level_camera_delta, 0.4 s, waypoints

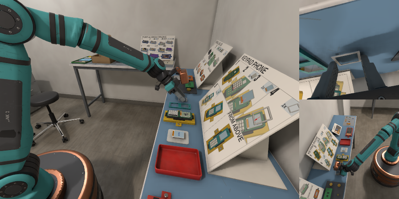R 179 361 677, 68 72 -16, 22 0 98, 41. Camera 380, -1 48 88, 100 2 0

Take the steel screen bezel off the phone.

R500503500501500500513
